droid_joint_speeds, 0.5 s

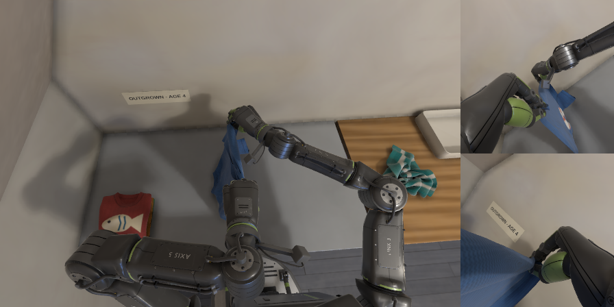R joints 110 14 -97 76 53 -28 59, 643 114 279, 51 40 -77, 60 48 64, 0, tips 15 36 125, 22 50 126, 7 49 126, -12 47 121, -28 49 109. L joints 137 39 -71 125 87 -101 81, 349 95 378, 41 -3 -91, -91 8 -41, 0, tips 16 -39 125, 23 -51 126, 7 -48 126, -13 -47 122, -27 -49 109. Torso joints 262. Base. Camera 181 147 920, 46 -3 -89, -6 -100 0

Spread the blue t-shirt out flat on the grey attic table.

[-0.02, 0.29, -0.17, 0.16, 0.32, 0.17, -0.33, 1.00, 0.000, 0.000, 0.000, 0.000, 0.000, 0.000, 0.000, 0.000, 0.000, 0.000, 0.000, 0.000, 0.000, 0.000, 0.000, -0.09, -0.40, -0.16, -0.02, -0.10, 0.12, 0.31, 1.00, 0.000, 0.000, 0.000, 0.000, 0.000, 0.000, 0.000, 0.000, 0.000, 0.000, 0.000, 0.000, 0.000, 0.000, 0.000, 0.001, 0.000, 0.000, 0.000]
